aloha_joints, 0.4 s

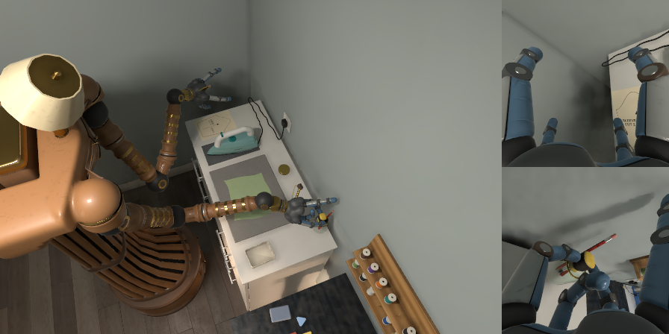R joints -44 25 58 93 140 38 -80, 882 -351 107, 82 -45 -35, -42 -89 15, 29, tips 0 -26 171, 147 0 157, -2 23 184, 26 0 114. L joints -59 26 91 137 -11 -74 69, 639 482 231, 75 43 -50, 50 -87 0, 195, tips 0 110 179, 110 0 179, 0 -110 179, -110 0 179. Torso joints 416. Camera 369 -846 1586, 18 50 -85, 94 -35 -1
[-1.031, 0.457, 1.584, 2.384, -0.200, -1.300, 1.208, 1.00, 0.000, 0.110, 0.179, 0.110, 0.000, 0.179, 0.000, -0.110, 0.179, -0.110, 0.000, 0.179, -0.776, 0.429, 1.008, 1.621, 2.449, 0.659, -1.404, 0.15, 0.000, -0.026, 0.171, 0.147, 0.000, 0.157, -0.002, 0.023, 0.184, 0.026, 0.000, 0.114, 0.416]

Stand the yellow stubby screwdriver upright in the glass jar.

[-1.031, 0.457, 1.584, 2.384, -0.199, -1.300, 1.208, 1.00, 0.000, 0.110, 0.179, 0.110, 0.000, 0.179, 0.000, -0.110, 0.179, -0.110, 0.000, 0.179, -0.777, 0.428, 1.008, 1.621, 2.449, 0.659, -1.404, 0.07, 0.000, -0.026, 0.170, 0.147, 0.000, 0.157, -0.002, 0.021, 0.183, 0.026, 0.000, 0.114, 0.416]
